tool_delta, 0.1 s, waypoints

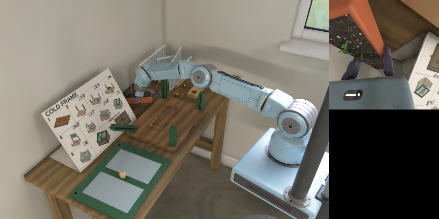R -160 954 1352, -30 94 17, 11 21 -97, 50. Base. Camera 1018, -1 60 80, 100 1 0

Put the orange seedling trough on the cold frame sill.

R500505473504503522496 B500500500
